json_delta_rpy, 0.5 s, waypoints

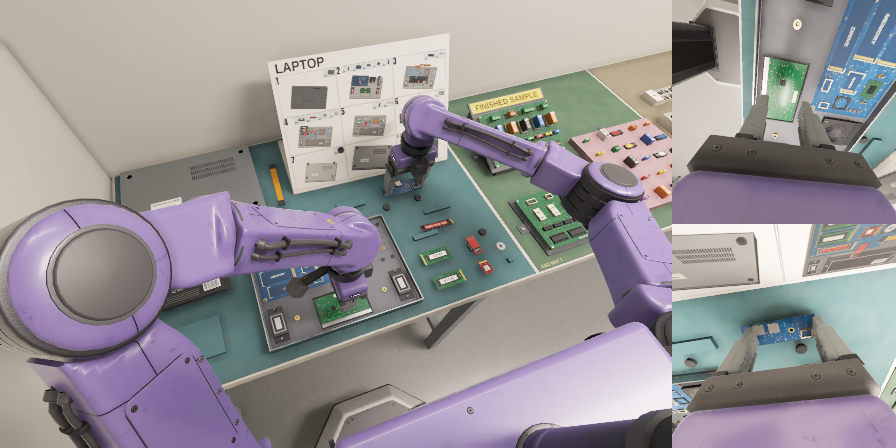R 597 -186 22, 0 0 -100, 1 -100 0, 77. L 359 63 63, 0 0 -100, 100 0 0, 43. Base. Camera 123 174 712, 50 -19 -84, -33 -95 2

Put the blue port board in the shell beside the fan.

{"right": {"position": {"x": -33.0, "y": 28.5, "z": 38.0}, "rotation": {"roll": 0.1, "pitch": -0.2, "yaw": -22.0}, "grip": 0.76}, "left": {"position": {"x": 48.3, "y": 12.0, "z": 9.8}, "rotation": {"roll": 0.0, "pitch": 0.0, "yaw": -24.1}, "grip": 0.71}}
